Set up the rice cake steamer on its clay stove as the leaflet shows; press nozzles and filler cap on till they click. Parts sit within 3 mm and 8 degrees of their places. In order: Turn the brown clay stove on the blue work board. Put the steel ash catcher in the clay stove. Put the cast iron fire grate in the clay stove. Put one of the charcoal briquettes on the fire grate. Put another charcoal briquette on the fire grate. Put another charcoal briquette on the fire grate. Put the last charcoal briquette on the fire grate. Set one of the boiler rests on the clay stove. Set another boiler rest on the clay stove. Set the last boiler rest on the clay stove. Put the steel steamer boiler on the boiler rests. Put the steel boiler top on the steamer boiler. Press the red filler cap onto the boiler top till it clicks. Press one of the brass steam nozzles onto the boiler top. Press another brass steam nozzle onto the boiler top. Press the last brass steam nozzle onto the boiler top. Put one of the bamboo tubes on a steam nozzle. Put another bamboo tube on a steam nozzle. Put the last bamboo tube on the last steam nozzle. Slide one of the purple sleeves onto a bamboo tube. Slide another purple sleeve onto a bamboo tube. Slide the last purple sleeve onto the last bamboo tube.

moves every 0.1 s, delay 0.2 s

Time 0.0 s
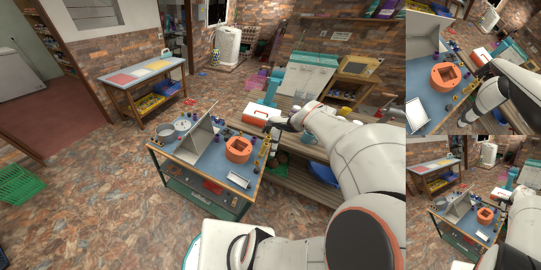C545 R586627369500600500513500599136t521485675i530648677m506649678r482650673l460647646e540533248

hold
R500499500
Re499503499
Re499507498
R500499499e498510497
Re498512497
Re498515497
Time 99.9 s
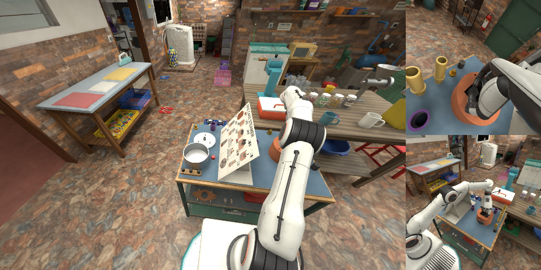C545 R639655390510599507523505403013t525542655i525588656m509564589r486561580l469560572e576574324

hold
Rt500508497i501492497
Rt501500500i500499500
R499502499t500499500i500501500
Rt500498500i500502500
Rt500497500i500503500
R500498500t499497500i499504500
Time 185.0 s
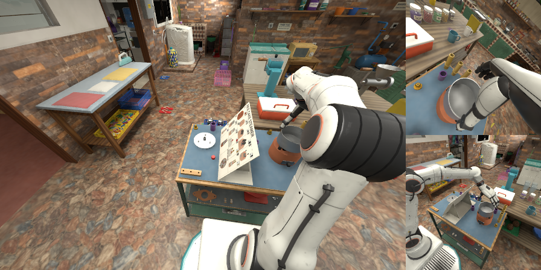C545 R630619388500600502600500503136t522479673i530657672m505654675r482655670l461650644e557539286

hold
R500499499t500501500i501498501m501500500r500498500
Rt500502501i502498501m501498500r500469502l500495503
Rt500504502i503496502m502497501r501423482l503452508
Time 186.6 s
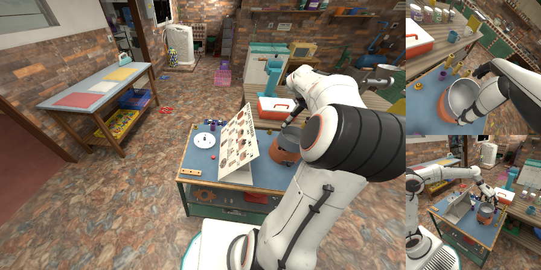C545 R628615388500600502600500503124t522492677i533636678m509640678r486557594l470556585e556539286

R463480508t499513500i500487500m500488500
R459483509t500514500i500488500m500488500
R457487509t500512500i500487500m500488500
R455490509t500511500i500488500m500488500
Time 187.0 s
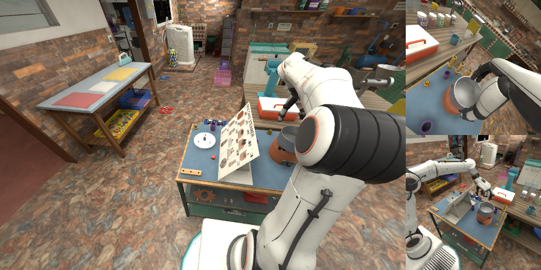C545 R614606392500600503600500503092t521509677i533620678m508624678r486557594l470556585e552538285

R455493510t500510500i500488500m500488500
R454494510t500510500i500488500m501488500
R454495510499500501500t500510500i500489500m501488500
R454496510t500510500i500495500m500488500
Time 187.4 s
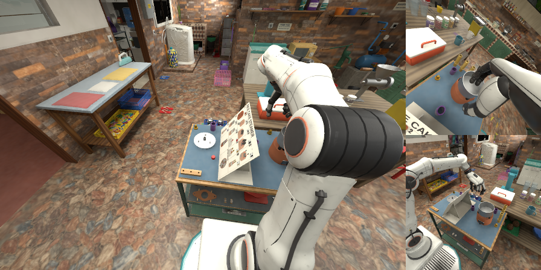C545 R592602397501600502600499502058t521524677i533601678m509606678r486557594l470556585e548538286

R455497510t500510500i500496500m500495500
R454498510t500499500i500499500m499500500
R454499510t501506499i500494499m500496499r500500498l500500498
R455500510t500501500i500499500m500498500r500500499l501500500
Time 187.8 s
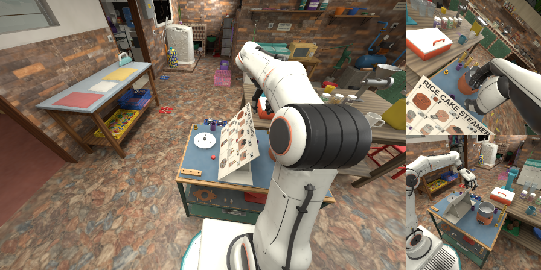C545 R574601401501600502600499502044t521533677i533597678m509599678r486557594l470556585e543539290

R454501510t500504500
R455502510t500505500i500499500m500498500l501500500
R455505510t501514497i499494499m500493498r500500496l500500497
R456508509t500501500i500501500m500499500r500500501l500500501
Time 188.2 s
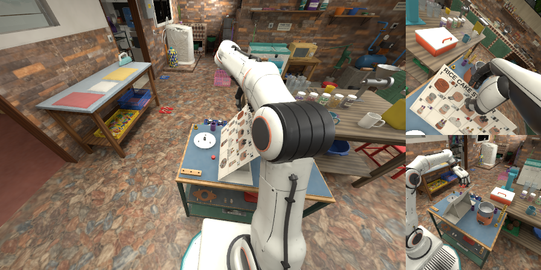C545 R552602406500600502600499502035t522538676i533594678m509595677r486557593l470556584e537543297

R456510509m500503501
R457512509t499493502r500500502l500500502
R458516509
R460519508
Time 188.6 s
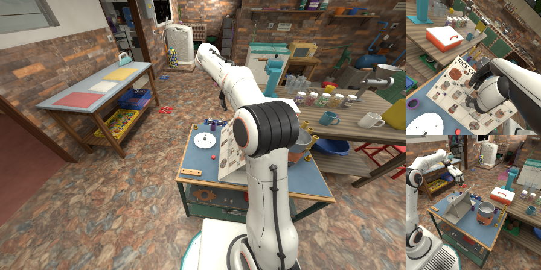C545 R532607411500600501600500502037t521537677i533595678m509596678r486557594l469555585e530548304

R463523508
R466527507500500501500
R470532506
R473535505
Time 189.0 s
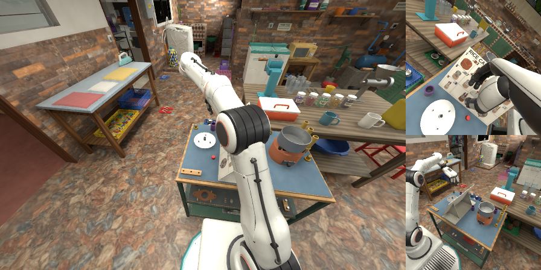C545 R518616414500600501600500502038t521537677i533596678m509596678r486557594l469555585e522556311

R479538504
R484541503
R489543502
R493544501
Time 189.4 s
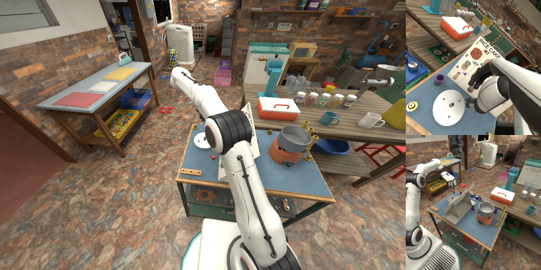C545 R508633416500600501600500502038t521537677i533596678m509596678r486557594l469555585e517562316

R497543500
R499539499
R500530499
R501522499
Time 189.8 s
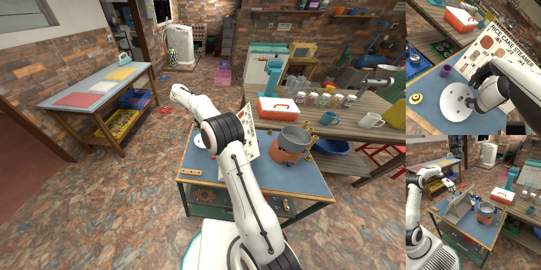C545 R505652417500600501600500502038t521537677i533596678m509596678r486557594l469555585e515566319

R502511499
hold
hold
hold
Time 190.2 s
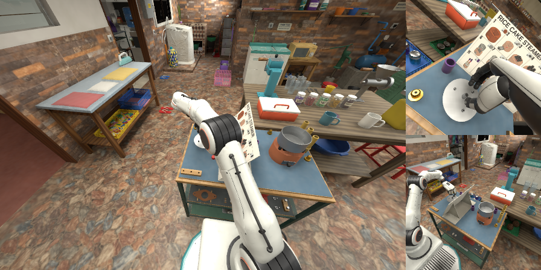C545 R505659417500600501600500502038t521537677i533596678m509596678r486557594l469555585e514568319

hold
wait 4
R501510498499499500500t500507500i500496500m500495500
R500521497
R500525497t500507500i500496500m500495500
